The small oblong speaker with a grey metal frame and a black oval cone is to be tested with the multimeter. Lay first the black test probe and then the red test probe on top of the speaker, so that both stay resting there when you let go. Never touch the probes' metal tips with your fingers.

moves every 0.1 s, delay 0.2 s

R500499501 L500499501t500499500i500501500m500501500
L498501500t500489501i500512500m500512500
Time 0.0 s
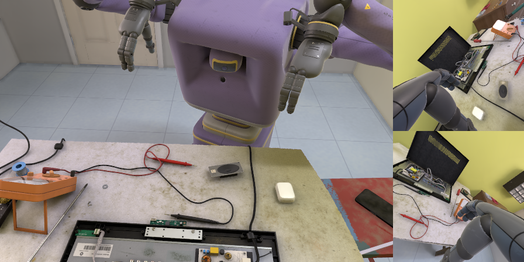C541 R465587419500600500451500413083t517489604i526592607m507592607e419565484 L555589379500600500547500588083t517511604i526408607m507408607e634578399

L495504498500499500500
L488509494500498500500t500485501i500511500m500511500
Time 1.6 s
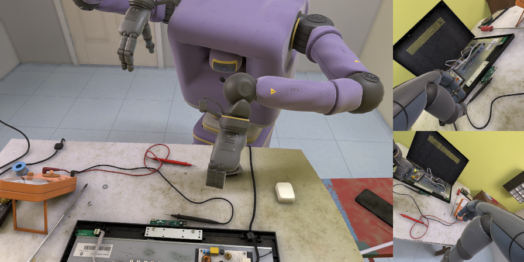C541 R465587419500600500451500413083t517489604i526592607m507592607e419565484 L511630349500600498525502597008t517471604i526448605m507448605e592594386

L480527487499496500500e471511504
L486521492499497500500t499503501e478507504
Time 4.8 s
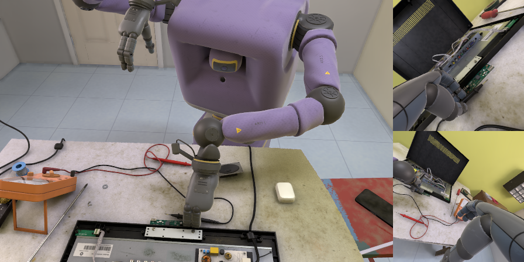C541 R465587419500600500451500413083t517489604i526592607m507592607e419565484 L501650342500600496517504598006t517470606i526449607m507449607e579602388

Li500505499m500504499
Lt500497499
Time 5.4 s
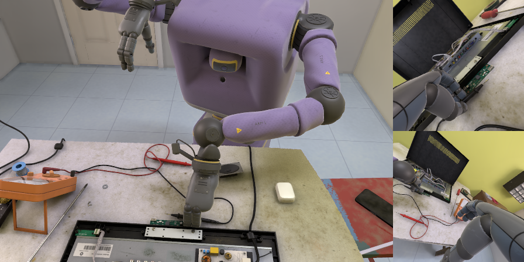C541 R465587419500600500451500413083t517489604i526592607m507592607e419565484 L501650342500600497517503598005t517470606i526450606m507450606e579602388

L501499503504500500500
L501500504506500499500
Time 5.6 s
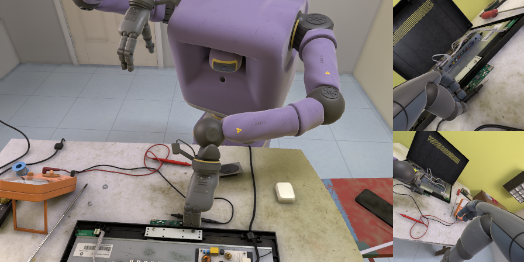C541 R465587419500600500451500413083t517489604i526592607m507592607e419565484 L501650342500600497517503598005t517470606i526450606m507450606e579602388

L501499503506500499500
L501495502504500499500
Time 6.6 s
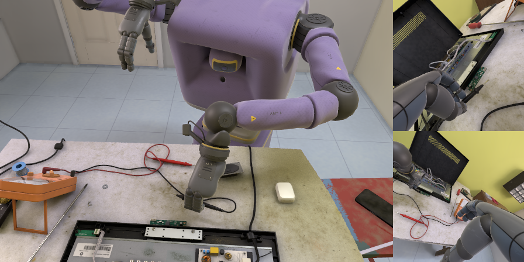C541 R465587419500600500451500413083t517489604i526592607m507592607e419565484 L504638347502600503541496591005t517470606i526450607m507450607e589596386

L519494527500518500500
L520496528500517501500
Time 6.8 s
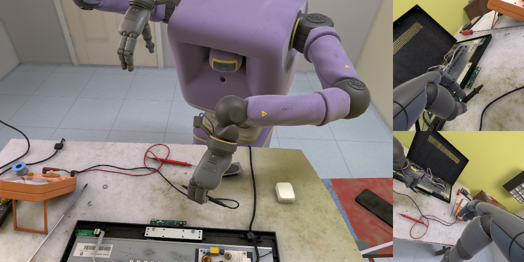C541 R465587419500600500451500413083t517489604i526592607m507592607e419565484 L509636352502600503556497583005t517470606i526450607m507450607e595596386

L520498527500517501500
L520499528500517501500
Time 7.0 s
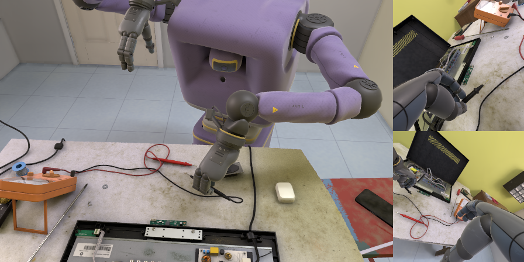C541 R465587419500600500451500413083t517489604i526592607m507592607e419565484 L512636357502600502564497577005t517470606i526450607m507450607e602597387

L521501529500517500500e528499506
L520503527499517500500
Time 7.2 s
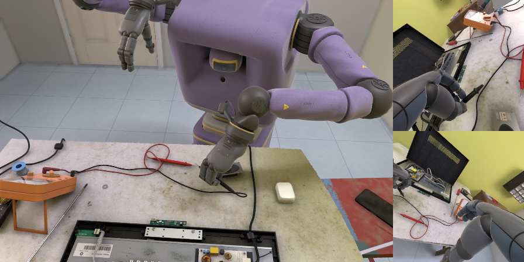C541 R465587419500600500451500413083t517489604i526592607m507592607e419565484 L516635362502600502573498568005t517470606i526450607m507450607e609598388

L518504524499517501500
L515507521500518501500
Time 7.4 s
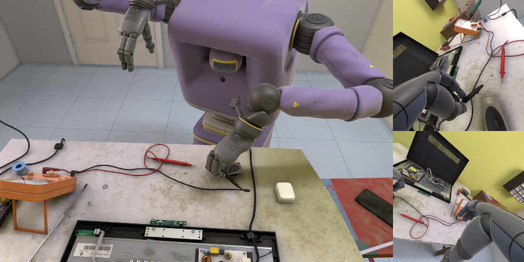C541 R465587419500600500451500413083t517489604i526592607m507592607e419565484 L521636369502600501582498558005t517470606i526450607m507450607e615597390

L512508517500517501500
L508508512500514501500
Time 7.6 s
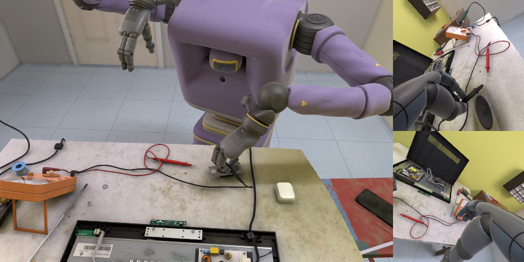C541 R465587419500600500451500413083t517489604i526592607m507592607e419565484 L524638373501600500588499547005t517470606i526450607m507450607e620598391

L505506507500510500500
L502503504
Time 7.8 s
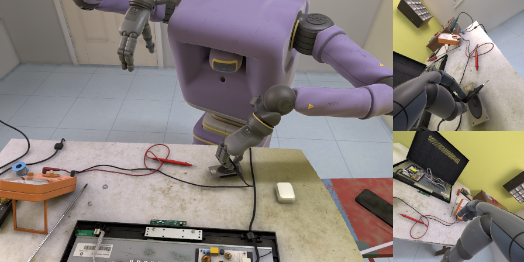C541 R465587419500600500451500413083t517489604i526592607m507592607e419565484 L526640376500600500593500536005t517470606i526450607m507450607e623599392

hold
hold
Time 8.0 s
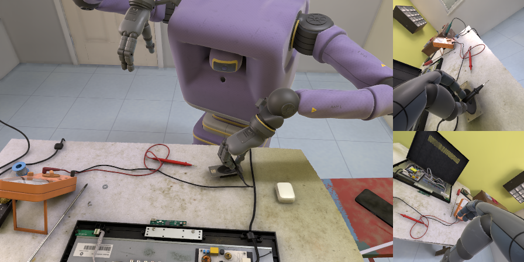C541 R465587419500600500451500413083t517489604i526592607m507592607e419565484 L527641377500600500596500530005t517470606i526450607m507450607e623599393

hold
hold
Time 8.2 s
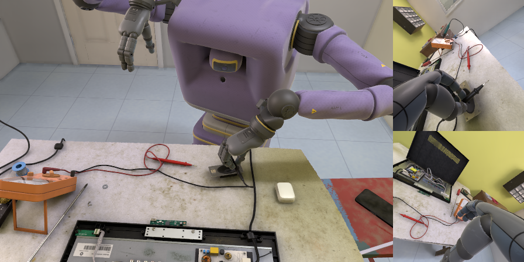C541 R465587419500600500451500413083t517489604i526592607m507592607e419565484 L527641378500600500595500530005t517470606i526450607m507450607e623599393

hold
L499499501
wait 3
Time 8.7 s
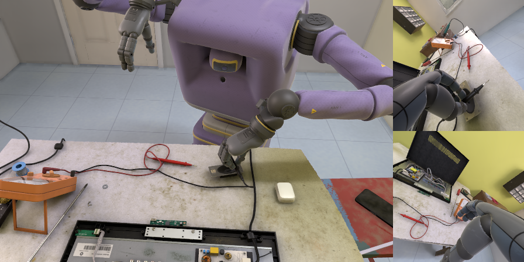C541 R465587419500600500451500413083t517489604i526592607m507592607e419565484 L527641378500600500595500530005t517470606i526450607m507450607e623599393

L500501502500502500500
L500503504500504501500
L500504504500504501500
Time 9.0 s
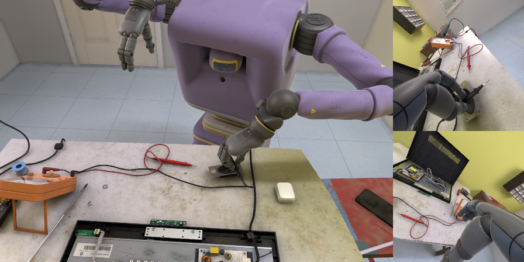C541 R465587419500600500451500413083t517489604i526592607m507592607e419565484 L527642378500600500596500529005t517470606i526450607m507450607e623599393

L501504503500503500500
L501504502
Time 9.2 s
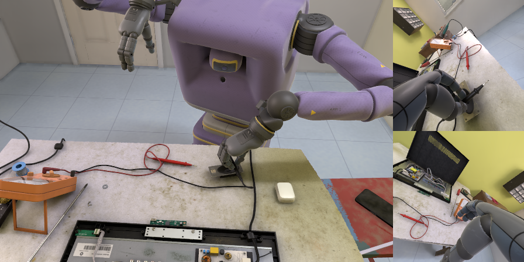C541 R465587419500600500451500413083t517489604i526592607m507592607e419565484 L527643378500600500596500526005t517470606i526450607m507450607e623600393

L500503502
hold
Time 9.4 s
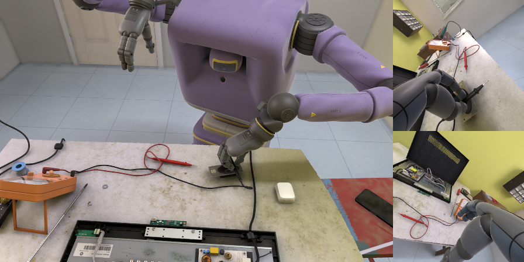C541 R465587419500600500451500413083t517489604i526592607m507592607e419565484 L527644379500600500597500525005t517470606i526450607m507450607e623600393

L500500501
hold
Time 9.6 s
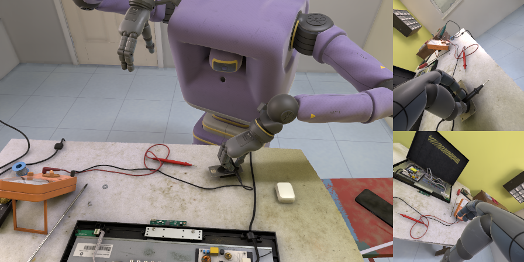C541 R465587419500600500451500413083t517489604i526592607m507592607e419565484 L527645379500600500597500525005t517470606i526450607m507450607e623601393

hold
Lt500497499i500502499
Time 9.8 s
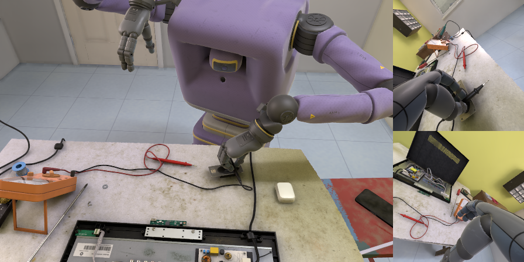C541 R465587419500600500451500413083t517489604i526592607m507592607e419565484 L527645379500600500597500525005t517470606i526450607m507450607e623601393

Lt500499500i500501500m500501500
Lt500501500i500499500m500499500
Lt500503500i500497500m500497500
Lt500505500i500494500m500494500
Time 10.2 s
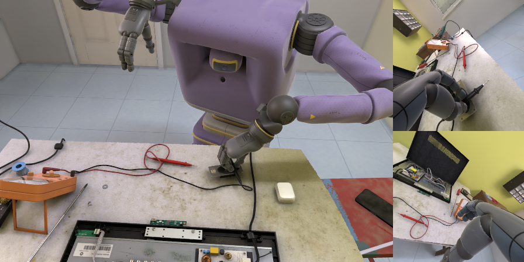C541 R465587419500600500451500413083t517489604i526592607m507592607e419565484 L527645379500600500597500525006t516471606i526450607m507450607e623601393

hold
hold
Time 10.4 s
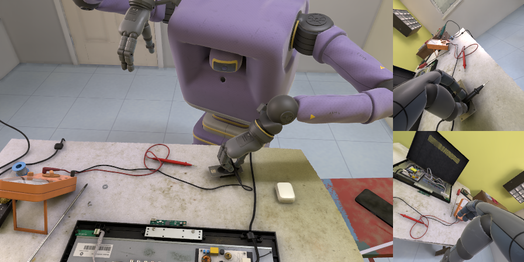C541 R465587419500600500451500413083t517489604i526592607m507592607e419565484 L527645379500600500597500525009t516472606i526448607m507448607e623601393

hold
L500497501
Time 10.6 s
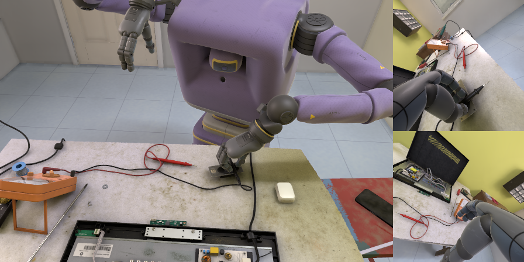C541 R465587419500600500451500413083t517489604i526592607m507592607e419565484 L527645379500600500597500525016t516475606i526444607m507444607e623601393

L500493502
L499489502500499500500
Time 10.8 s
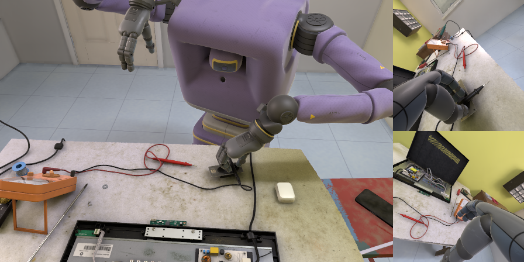C541 R465587419500600500451500413083t517489604i526592607m507592607e419565484 L527645379500600500597500525016t516476606i526444607m507444607e623601393

L494485502500494500500
L488483503500488500500
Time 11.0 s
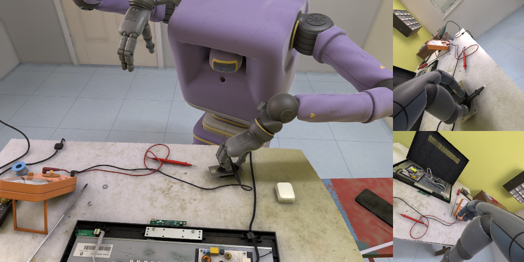C541 R465587419500600500451500413083t517489604i526592607m507592607e419565484 L527643379500600500597500525017t516476606i526444607m507444607e623600393

L485486504500484499500
L483492504500482499500e478495491
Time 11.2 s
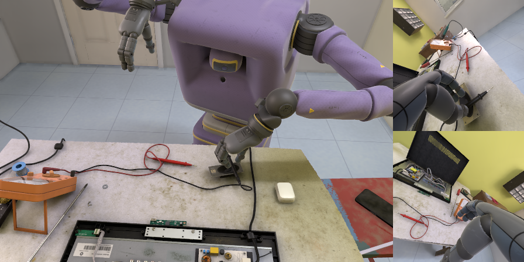C541 R465587419500600500451500413083t517489604i526592607m507592607e419565484 L524639379500600500593500536017t516476606i526444607m507444607e621599392

L478494505501482500500
L473495506501482500500
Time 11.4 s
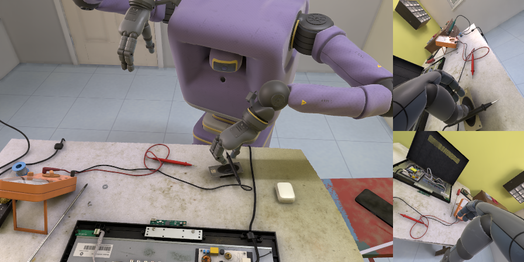C541 R465587419500600500451500413083t517489604i526592607m507592607e419565484 L521638380501600501589499545017t516476606i526444607m507444607e616598390

L469496507500482499500
L467498508500483499500
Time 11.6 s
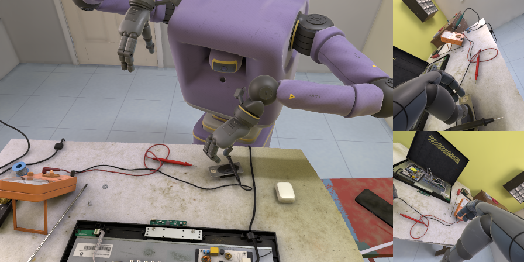C541 R465587419500600500451500413083t517489604i526592607m507592607e419565484 L515637381501600502582498557017t516476606i526444607m507444607e609598388

L468499507500483500500
L470499507501483500500
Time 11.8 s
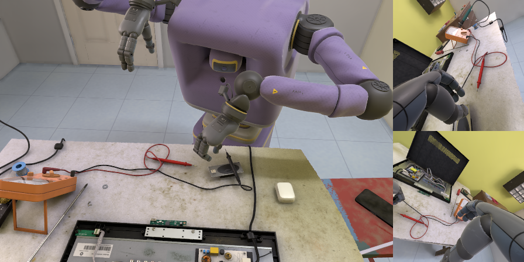C541 R465587419500600500451500413083t517489604i526592607m507592607e419565484 L508637382501600502574498567017t516476606i526444607m507444607e600598387

L472500507501483499500
L473502506500482499500
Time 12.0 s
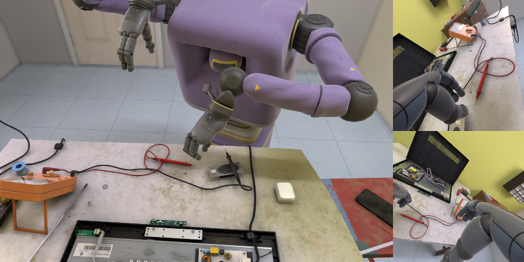C541 R465587419500600500451500413083t517489604i526592607m507592607e419565484 L501637384501600503565497576017t516476606i526444607m507444607e591599386

L475505506500482500500e461501506
L478507505500482500500
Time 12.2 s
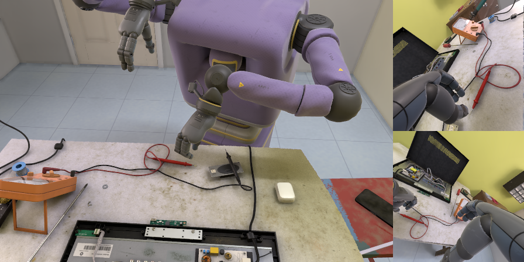C541 R465587419500600500451500413083t517489604i526592607m507592607e419565484 L495637385502600503554496584017t516476606i526444607m507444607e582599387

L481509504500482500500
R501499501 L485511504501483500500
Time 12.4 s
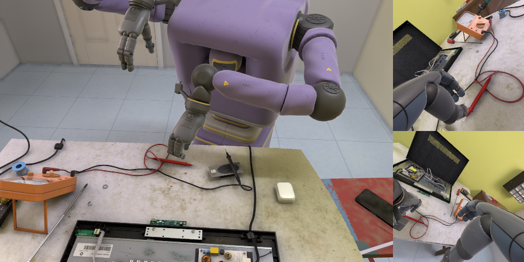C541 R465587419500600500451500413083t517489604i526592607m507592607e419565484 L490639386501600504543496590017t516476606i526444607m507444607e574599389

L490510503501486500500
L495507502500490500500
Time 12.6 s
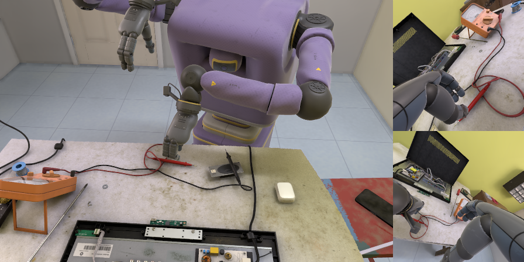C541 R465587419500600500451500413083t517489604i526592607m507592607e419565484 L486642387501600505528495596017t516476606i526444607m507444607e568601391

L498503502
L500500501500499500500
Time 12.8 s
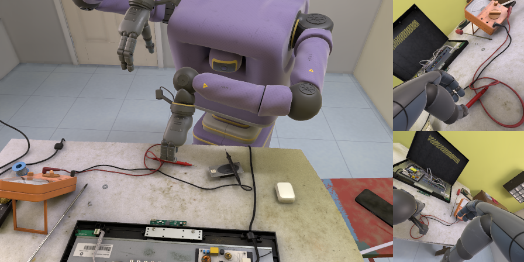C541 R465587419500600500451500413083t517489604i526592607m507592607e419565484 L485644387501600505522495597017t516476606i526444607m507444607e565602392

hold
hold
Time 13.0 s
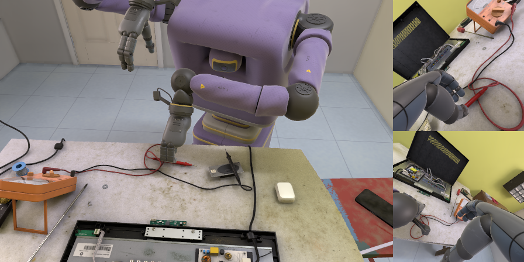C541 R465587419500600500451500413083t517489604i526592607m507592607e419565484 L485644387501600505521495598017t516476606i526444607m507444607e565602392

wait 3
L502499500
hold
hold
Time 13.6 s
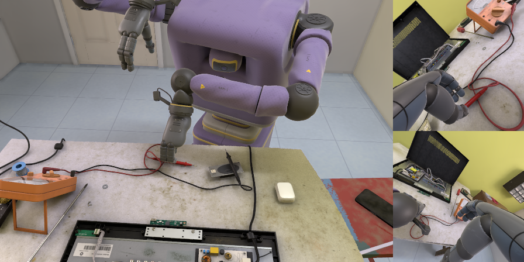C541 R465587419500600500451500413083t517489604i526592607m507592607e419565484 L485644387501600505522495597017t516476606i526444607m507444607e565603392

hold
L501503500
L502508499
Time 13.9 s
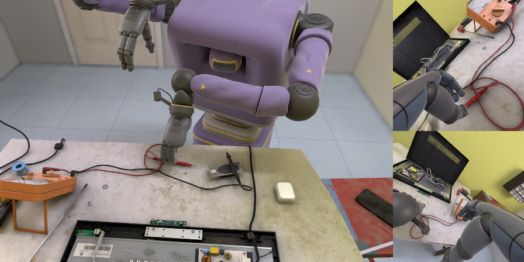C541 R465587419500600500451500413083t517489604i526592607m507592607e419565484 L485644387501600505522495597017t516476606i526444607m507444607e565603392

L502510498
L501509499500499499500
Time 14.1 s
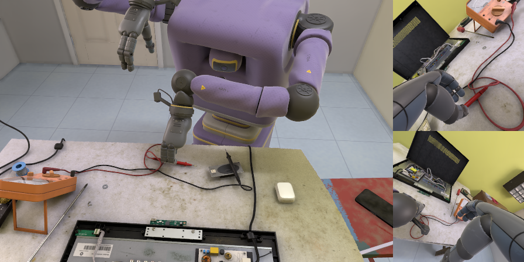C541 R465587419500600500451500413083t517489604i526592607m507592607e419565484 L486646387501600505522495597017t516476606i526444607m507444607e565604392

L501507500
L501505501500500500500
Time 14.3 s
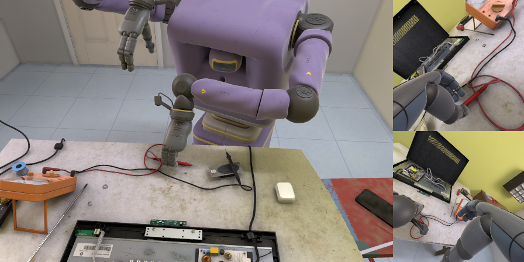C541 R465587419500600500451500413083t517489604i526592607m507592607e419565484 L486648386501600505521495598017t516476606i526444607m507444607e565605392

L501503501
hold
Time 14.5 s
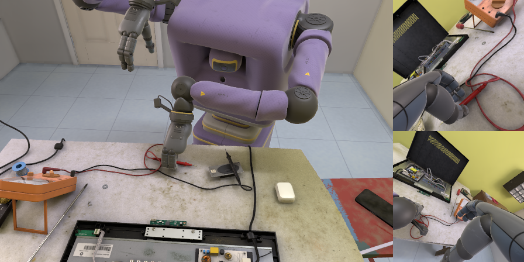C541 R465587419500600500451500413083t517489604i526592607m507592607e419565484 L486650386501600505521495598016t516476606i526444607m507444607e565606393

hold
Lt500494500i500505500m500505500
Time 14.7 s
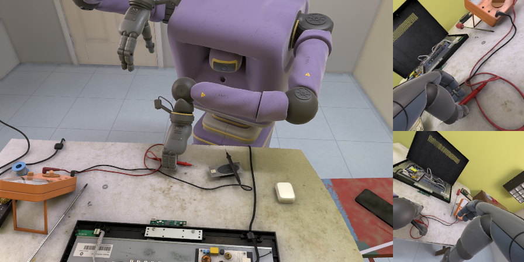C541 R465587419500600500451500413083t517489604i526592607m507592607e419565484 L486650386501600505521495598016t516476606i526444607m507444607e565606393

hold
Lt500494500i500505500m500505500
Lt501500500i500506500m500506500
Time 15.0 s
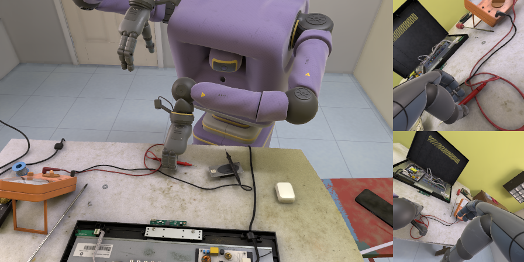C541 R465587419500600500451500413083t517489604i526592607m507592607e419565484 L486650386501600505521495598013t516474606i526446607m507446607e565606393

Li500501500m500506500
Lm500506500
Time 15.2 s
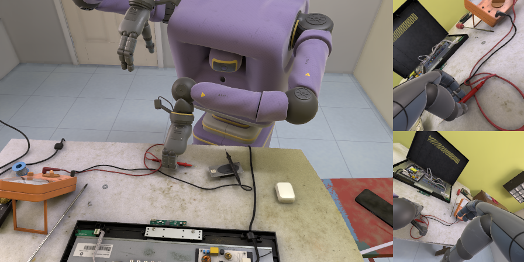C541 R465587419500600500451500413083t517489604i526592607m507592607e419565484 L486650386501600505521495598008t516471606i526448607m507448607e565606393

Lt500494499i500502499m500501499
Lt500492498
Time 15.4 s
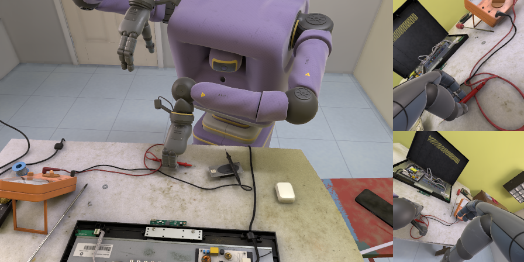C541 R465587419500600500451500413083t517489604i526592607m507592607e419565484 L486650386501600505521495598007t517473606i526450607m507450607e565606393

Lm500501499
Li500503499
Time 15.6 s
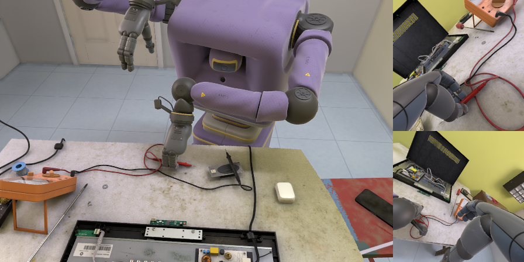C541 R465587419500600500451500413083t517489604i526592607m507592607e419565484 L486650386501600505521495598006t516472606i526450607m507450607e565606393

Lt501495499m500502499
hold
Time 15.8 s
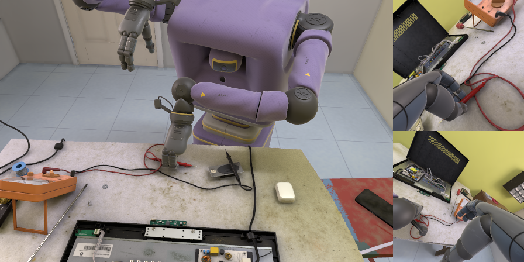C541 R465587419500600500451500413083t517489604i526592607m507592607e419565484 L486650386501600505521495598006t516471606i526450607m507450607e565606393

hold
L501494501e499495499
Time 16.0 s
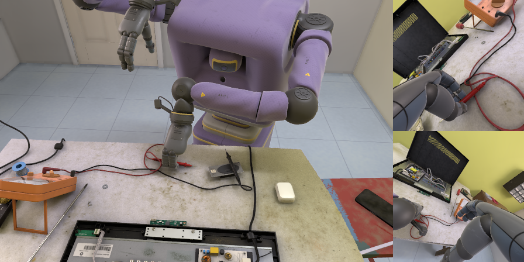C541 R465587419500600500451500413083t517489604i526592607m507592607e419565484 L486650386501600505521495598006t516471606i526450607m507450607e565606393

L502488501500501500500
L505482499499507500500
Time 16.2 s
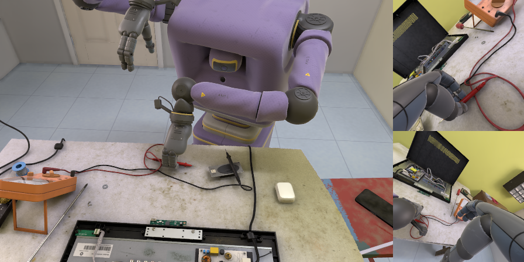C541 R465587419500600500451500413083t517489604i526592607m507592607e419565484 L486650386501600505521495598006t516471606i526450607m507450607e565605392

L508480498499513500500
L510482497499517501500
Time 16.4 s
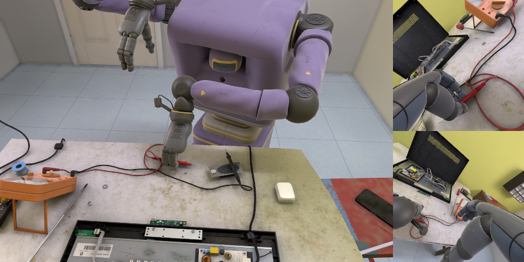C541 R465587419500600500451500413083t517489604i526592607m507592607e419565484 L486647386502600505523495597006t516471606i526450607m507450607e567603391

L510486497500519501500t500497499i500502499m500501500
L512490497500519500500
